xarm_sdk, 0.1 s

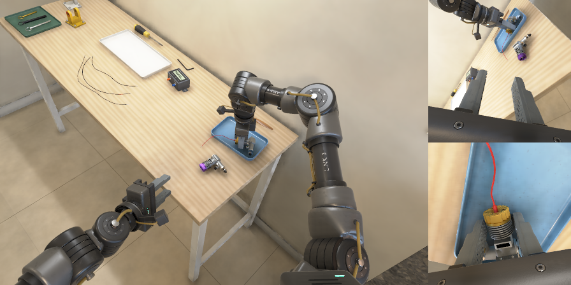R 509 -586 22, -8 -5 -100, 50 -86 1, 37. L 494 -177 209, 15 -92 -37, -33 30 -90, 35. Camera 173 109 920, 35 -53 -77, -77 -63 9
right.set_servo_cartesian([509.0, -586.1, 22.1, 179.7, 5.4, 30.2])
right.set_gripper_position(285)
left.set_servo_cartesian([494.2, -177.5, 209.0, -112.2, -14.7, -164.9])
left.set_gripper_position(268)

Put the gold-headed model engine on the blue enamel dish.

right.set_servo_cartesian([508.8, -585.9, 22.0, 179.6, 5.5, 30.2])
right.set_gripper_position(356)
left.set_servo_cartesian([493.8, -177.6, 209.0, -112.3, -14.7, -164.7])
